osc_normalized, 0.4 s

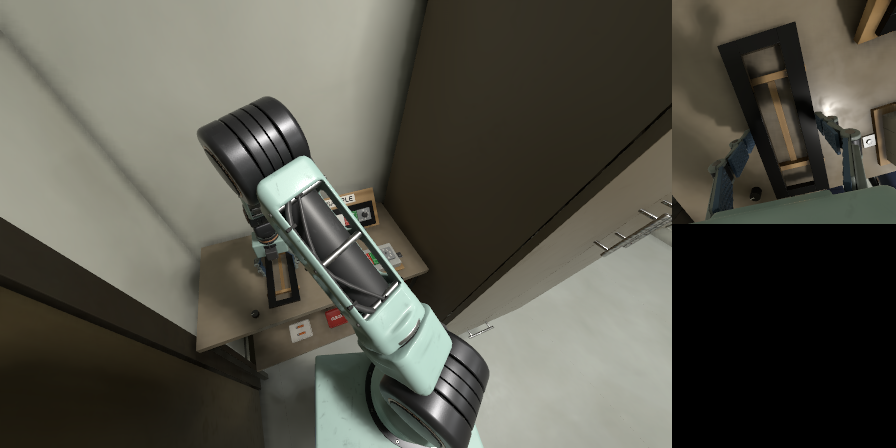R 418 301 29, 0 -1 -100, 21 -98 1, 99. Base. Camera -1 130 724, 66 -4 -75, -7 -100 0

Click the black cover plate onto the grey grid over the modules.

[0.001, -0.284, 0.260, 0.003, 0.011, 0.317, -0.29, 0.000, 0.000, 0.000]
